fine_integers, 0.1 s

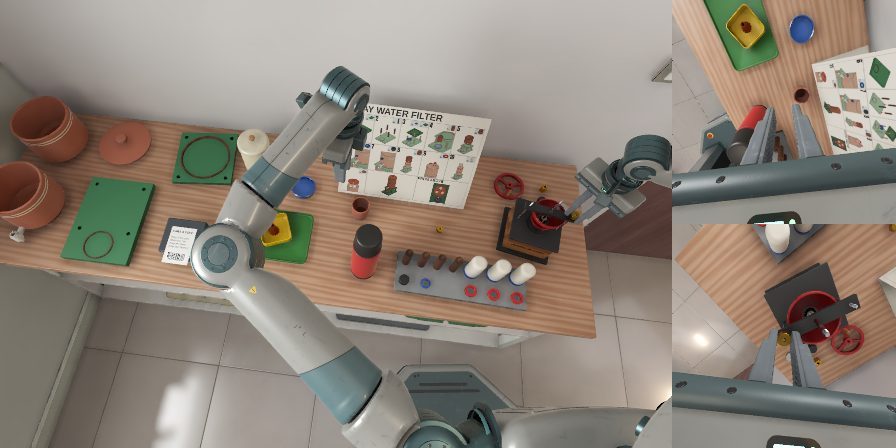R 571 -225 881, 0 0 -100, 81 58 0, 19. L 632 356 1000, 0 0 -100, 94 -33 0, 25. Base. Camera 140 375 1827, 40 0 -92, -1 -100 0
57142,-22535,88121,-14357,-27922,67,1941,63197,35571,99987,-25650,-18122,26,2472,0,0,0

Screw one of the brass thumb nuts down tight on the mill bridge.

57148,-22486,88147,-21837,-22643,9,40,63199,35568,99989,-25643,-18115,12,2472,-3,7,-1
